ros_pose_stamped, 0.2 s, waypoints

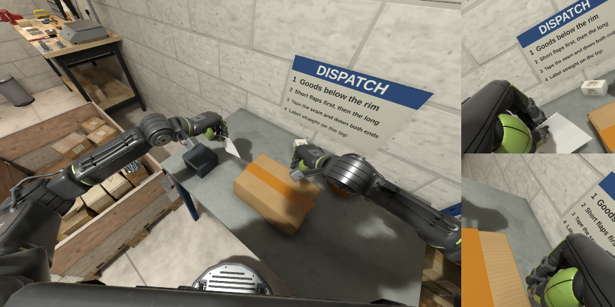R 450 -199 961, 21 4 -98, 96 16 21, 0, tips 14 39 123, 22 48 125, 4 49 125, -13 51 122, -28 53 109. L 513 51 1029, 23 -42 -88, -72 53 -44, 0, tips 16 -41 123, 22 -51 125, 4 -51 125, -12 -46 121, -27 -49 109. Base. Head 3 50. Camera 101 4 1432, 64 3 -76, 5 -100 0
right_pose: {position: {x: 0.4503, y: -0.1988, z: 0.9615}, orientation: {x: 0.644, y: 0.758, z: 0.083, w: 0.069}}
right_gripper: {position: 0.0000}
right_thumb: {thumb_x: 0.0138, thumb_y: 0.0391, thumb_z: 0.1234}
right_index: {index_x: 0.0218, index_y: 0.0481, index_z: 0.1249}
right_middle: {middle_x: 0.0042, middle_y: 0.0489, middle_z: 0.1246}
right_ring: {ring_x: -0.0128, ring_y: 0.0513, ring_z: 0.1215}
right_little: {little_x: -0.0276, little_y: 0.0529, little_z: 0.1095}
left_pose: {position: {x: 0.5132, y: 0.0514, z: 1.0294}, orientation: {x: -0.418, y: 0.875, z: -0.246, w: 0.012}}
left_gripper: {position: 0.0000}
left_thumb: {thumb_x: 0.0159, thumb_y: -0.0407, thumb_z: 0.1229}
left_index: {index_x: 0.0218, index_y: -0.0515, index_z: 0.1249}
left_middle: {middle_x: 0.0043, middle_y: -0.0511, middle_z: 0.1250}
left_ring: {ring_x: -0.0123, ring_y: -0.0460, ring_z: 0.1213}
left_little: {little_x: -0.0272, little_y: -0.0490, little_z: 0.1094}
base: {forward: 0.0000, left: 0.0000, turn_left: 0.000}
head: {pan: 0.053, tilt: 0.868}

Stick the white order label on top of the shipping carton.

right_pose: {position: {x: 0.4502, y: -0.1992, z: 0.9619}, orientation: {x: 0.644, y: 0.758, z: 0.084, w: 0.069}}
right_thumb: {thumb_x: 0.0150, thumb_y: 0.0430, thumb_z: 0.1224}
right_index: {index_x: 0.0223, index_y: 0.0502, index_z: 0.1249}
right_middle: {middle_x: 0.0042, middle_y: 0.0485, middle_z: 0.1250}
right_ring: {ring_x: -0.0128, ring_y: 0.0518, ring_z: 0.1215}
left_pose: {position: {x: 0.4962, y: -0.0027, z: 1.0247}, orientation: {x: -0.451, y: 0.852, z: -0.258, w: 0.069}}
left_gripper: {position: 0.0005}
left_thumb: {thumb_x: 0.0171, thumb_y: -0.0533, thumb_z: 0.1177}
left_index: {index_x: 0.0207, index_y: -0.0436, index_z: 0.1217}
left_middle: {middle_x: 0.0046, middle_y: -0.0475, middle_z: 0.1232}
left_ring: {ring_x: -0.0123, ring_y: -0.0459, ring_z: 0.1213}
left_little: {little_x: -0.0273, little_y: -0.0489, little_z: 0.1094}
